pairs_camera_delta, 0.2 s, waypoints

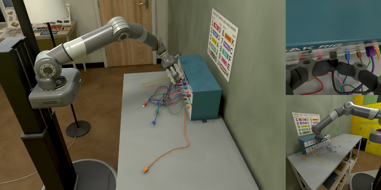R 245 -105 1484, 56 83 5, -22 20 -95, 10, tips 0 -18 158, 30 106 171, 0 16 159, -30 105 170. Base. Camera 893, -5 -83 -55

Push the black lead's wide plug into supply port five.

position x=+0 y=+0 z=+0 rotation rx=+0.2 ry=+0.1 rz=-1.5 grip=-10 thumb thumb_x=+0 thumb_y=+2 thumb_z=-1 index index_x=+0 index_y=+0 index_z=+0 middle middle_x=+0 middle_y=-5 middle_z=-2 ring ring_x=+0 ring_y=+0 ring_z=+0 | base forward=+0 left=+0 turn_left=+0.0
